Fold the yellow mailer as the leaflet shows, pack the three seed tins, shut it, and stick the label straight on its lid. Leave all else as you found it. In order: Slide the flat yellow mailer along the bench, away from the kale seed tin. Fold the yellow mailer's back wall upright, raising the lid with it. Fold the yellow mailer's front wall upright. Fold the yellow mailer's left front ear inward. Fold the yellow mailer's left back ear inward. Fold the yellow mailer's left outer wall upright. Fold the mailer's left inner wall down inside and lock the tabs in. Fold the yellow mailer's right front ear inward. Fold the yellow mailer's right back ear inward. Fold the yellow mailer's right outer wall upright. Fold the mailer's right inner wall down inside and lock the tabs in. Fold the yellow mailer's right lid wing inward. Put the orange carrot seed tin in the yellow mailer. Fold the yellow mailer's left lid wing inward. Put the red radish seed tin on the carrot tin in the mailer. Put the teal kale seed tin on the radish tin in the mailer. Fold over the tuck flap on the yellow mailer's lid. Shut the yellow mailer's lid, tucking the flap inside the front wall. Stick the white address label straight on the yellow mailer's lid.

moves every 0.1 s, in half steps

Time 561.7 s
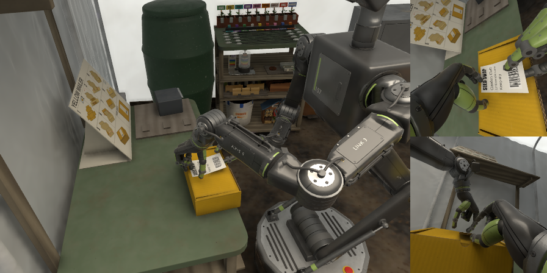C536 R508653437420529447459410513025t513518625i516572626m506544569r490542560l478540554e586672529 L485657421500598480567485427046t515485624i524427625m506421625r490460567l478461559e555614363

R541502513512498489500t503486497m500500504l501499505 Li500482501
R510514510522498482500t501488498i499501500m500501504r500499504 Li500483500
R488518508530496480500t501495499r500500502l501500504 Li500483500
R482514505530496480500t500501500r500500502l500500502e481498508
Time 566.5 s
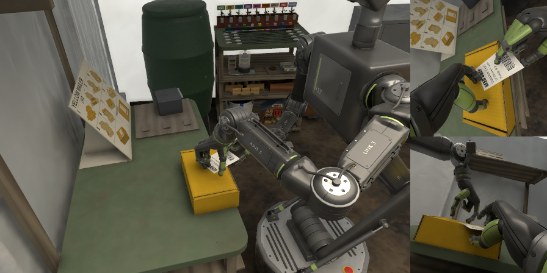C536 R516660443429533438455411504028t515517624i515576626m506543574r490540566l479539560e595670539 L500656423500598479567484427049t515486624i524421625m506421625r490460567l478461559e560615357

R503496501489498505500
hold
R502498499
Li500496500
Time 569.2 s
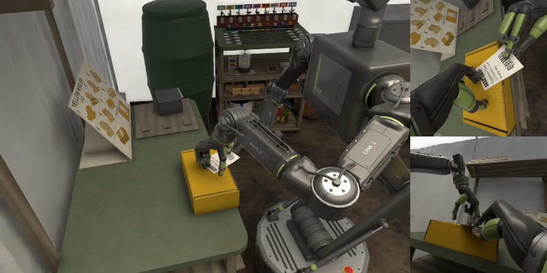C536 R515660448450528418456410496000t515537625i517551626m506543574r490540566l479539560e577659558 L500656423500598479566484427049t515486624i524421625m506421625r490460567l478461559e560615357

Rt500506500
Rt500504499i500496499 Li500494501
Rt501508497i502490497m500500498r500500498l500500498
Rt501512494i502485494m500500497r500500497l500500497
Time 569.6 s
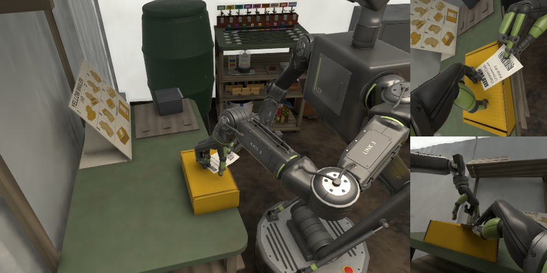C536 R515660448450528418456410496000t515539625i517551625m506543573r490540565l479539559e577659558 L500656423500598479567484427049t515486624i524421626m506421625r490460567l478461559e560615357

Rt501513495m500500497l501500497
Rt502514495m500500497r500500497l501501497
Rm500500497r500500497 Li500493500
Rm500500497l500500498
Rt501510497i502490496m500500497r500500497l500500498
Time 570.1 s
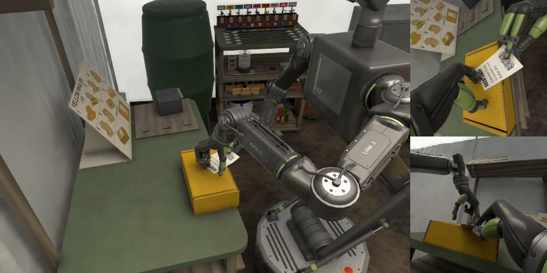C536 R515660448450528418456410496000t515539624i517550625m506543569r490540561l479540555e576659557 L500656423500598479566484427049t515486624i524421625m506421625r490460567l478461559e560615357

Rt501506498i501494498m500500497l500500498
Rm500500497r500501498l500501498 L501502497
Rm500501498 L499482496
Rm500501500r499502500l500501500 L491462484
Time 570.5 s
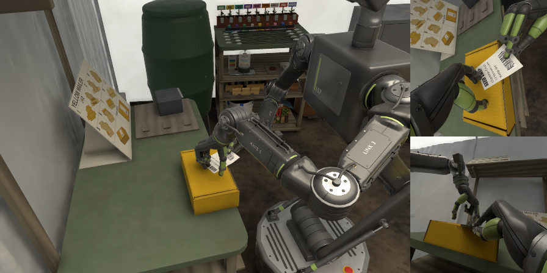C536 R515660448450528418456410496000t515539624i517550625m506544565r490541558l479540553e577659557 L500655423501598478567483427052t515486624i524416626m506421625r490460567l478461559e560614356

L474454452i500502500
R502494499 L465462425i500505500
R499482496 L468472425i500505500
R495470493 L475480442500498500500i500503500
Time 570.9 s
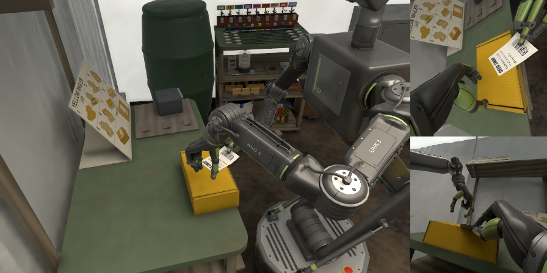C536 R514658448450529418456410495000t515539624i517550625m506544566r490542559l478541553e577659557 L493647410501597478567483427050t515486624i524419626m506421625r490460567l478461559e562610353

R493464493 L487488470i500502500
R492464491500504500500e517516479 L497494492
R489466484500512500500
R487466477500522500500
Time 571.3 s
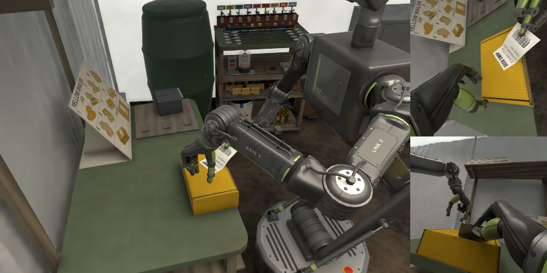C536 R512651445447529420456410497000t515539624i517550625m506545566r490542559l478541553e580663552 L491646406501597478567483428049t515486624i524421626m506421625r490460567l478461559e563609352

R483468473500530500500
R481468469500536500500t501508498i501493498
R481468469501536502500t502510497i502492497m500500499r500500499
R483472473501534502500t502507498i501495498l500500499e508518414
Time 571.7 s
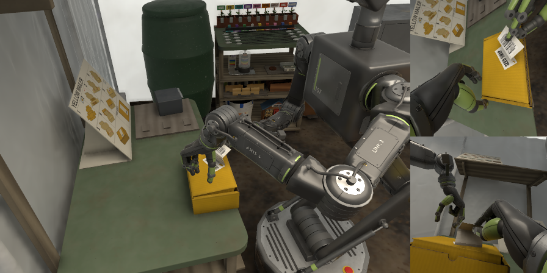C536 R507644439429529436456410508000t515538625i517549625m506545565r490542558l478541553e591672530 L491646406501597478567483428049t515486624i524421626m506421625r490460567l478461559e563609352

R485478479500528500500t501508498e491510438
R490484485500518500500m500500501l501500500e489504459
R498490494500508500500t501510497e495502482
Rt502512496i501495498m501500500
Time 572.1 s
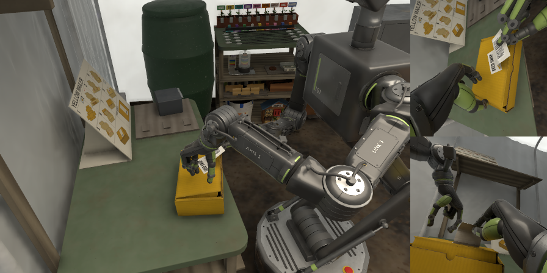C536 R504641436421529447458411514000t515537625i517548624m506544566r490542558l479541552e590673521 L491646406501597478567483428049t515486624i524421626m506421625r490460567l478461559e563609352

Rt502514496i501494498m500500498r500501499l500500499
Rt502515495i501492497
Rt502516495i501491497r500501498l500501499
Ri502488495
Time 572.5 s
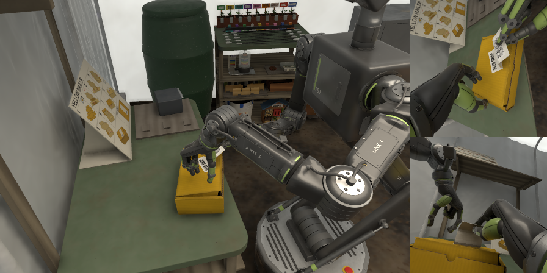C536 R504641436421529447458411514000t515539625i517549625m506544564r490543557l478541552e590673521 L491646406501597478567483428049t515486624i524421626m506421625r490460567l478461559e563609352

Rt503515495m500501499
R501496504499500503500t503515495i502489496
hold
hold
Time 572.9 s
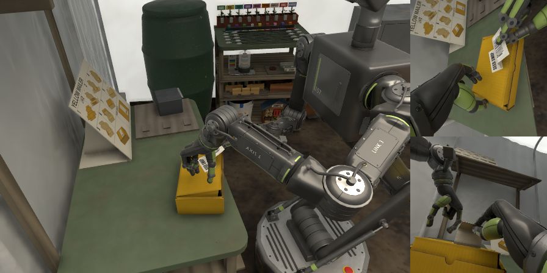C536 R504641436420529447459410514000t515539625i517549625m506545563r490543556l478542551e589673521 L491646406501597478567483428049t515486624i524421626m506421625r490460567l478461559e563609352

hold
hold
hold
L504506527500508500500
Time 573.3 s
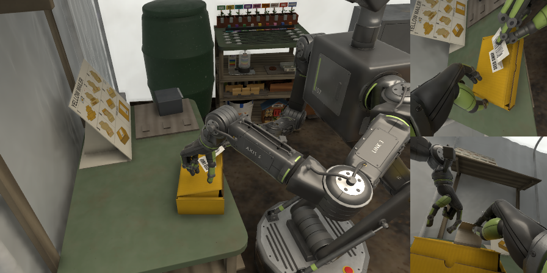C536 R504641436420529447459410514000t515539625i517549625m506545563r490543556l478542551e589673521 L491646406501597478567483428049t515486624i524421626m506421625r490460567l478461559e563609352

L505514550500514500500
L504522555500514500500
L504524548500510500500
L504522531
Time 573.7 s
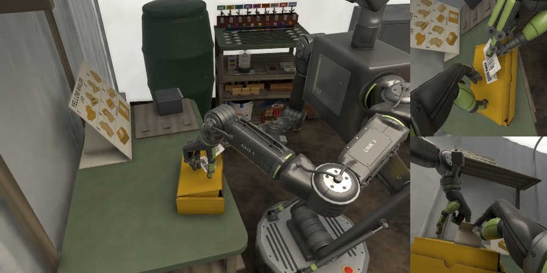C536 R504641436420529447458410514000t515539625i517549625m506545563r490543556l478542551e589673521 L492651416499597478560483422049t515486624i524421626m506421625r490460567l478461559e559612357

R503498501 L504518512500502500500
L502514503
L503516501
L502518499i501497500
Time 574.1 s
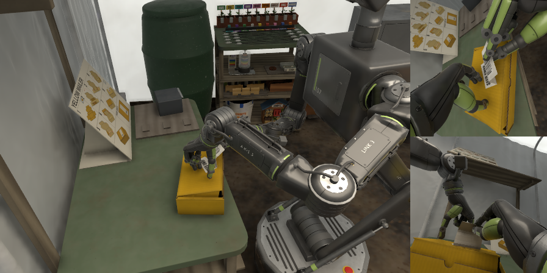C536 R504642436420529447458410514000t514538625i517549625m506545563r490543556l478542551e589673521 L492653418499598479559484421048t515486624i523424625m506421625r490460567l478461559e559613358

L502522499i501496500
Rt504516494i501490496 L503524498i501494500
L502514499i500495500e500500500
Li500495501e501494497
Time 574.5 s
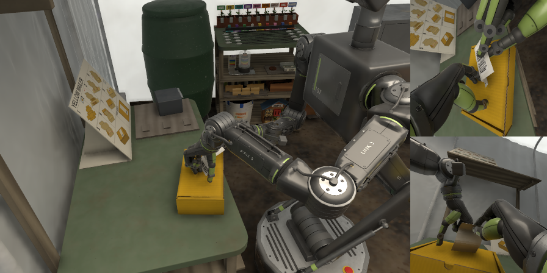C536 R504641436420528447459410514000t514539624i517549625m506545563r490543556l478542551e589673521 L492657418499598478559483421049t515485624i524422624m506421625r490460567l478461559e559614358

hold
hold
L500504500i500495501
L498502501
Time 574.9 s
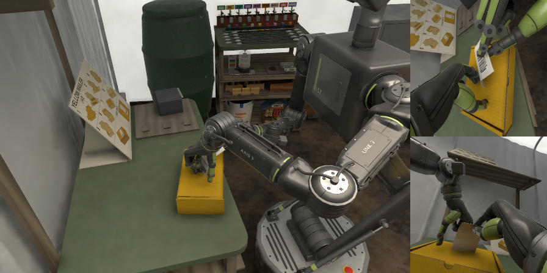C536 R504641436420528447459410514000t514539624i517549625m506545563r490543556l478542551e589673521 L492657418499598478559483421049t515485624i524422625m506421625r490460567l478461559e559614358

L493490497
R500498500500502500500 L484476491i500494500
R499496498500506500500e499500488 L469462473i500499500
R501492494500512500500e494500477 L461456454i500503499
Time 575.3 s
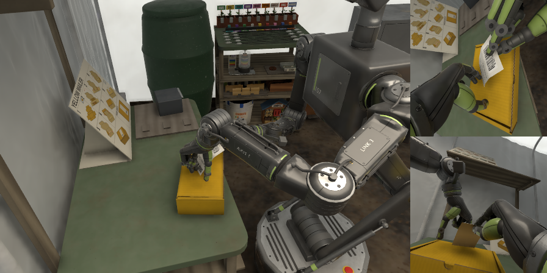C536 R504641436419529448459410515000t514539624i517549625m506545563r490543556l478542551e589673520 L488653415499598478559483421051t515485624i524417626m506421625r490460567l478461559e558611358

R498488487500522500500e487500460 L467464450500502500500
R495484482500530500500e481498445 L478476454
R494484480500534500500e477496438 L491488472498500501500
R493484483500532500500t505510497i501493498e475494439
